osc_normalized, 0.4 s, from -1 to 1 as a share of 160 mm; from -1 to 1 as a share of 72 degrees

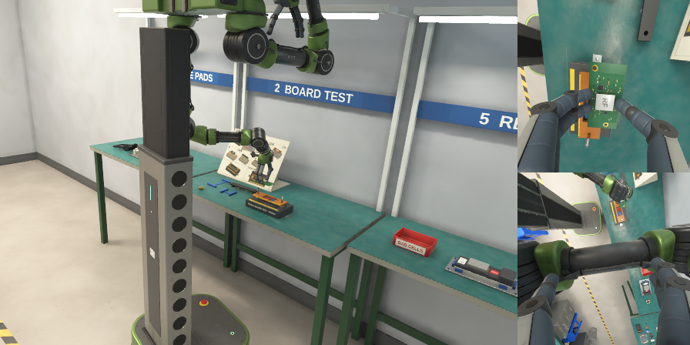R 266 -213 1620, 0 0 -100, 100 0 0, 126, tips 0 -75 146, 12 74 147, -12 74 147. L 431 46 935, 0 0 -100, 97 23 0, 32, tips 0 25 145, 12 -24 146, -12 -24 146. Base. Camera -720 -1320 1572, 60 73 -32, 79 -61 6

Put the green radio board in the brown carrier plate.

[-0.001, -0.003, 0.000, 0.000, 0.000, 0.000, -1.00, 0.000, 0.000, 0.000, 0.000, 0.000, 0.000, 0.000, 0.000, 0.000, -0.045, -0.272, -0.183, 0.003, 0.000, -0.007, 0.73, 0.000, 0.000, 0.000, 0.000, 0.000, 0.000, 0.000, 0.000, 0.000, 0.000, 0.000, 0.000]
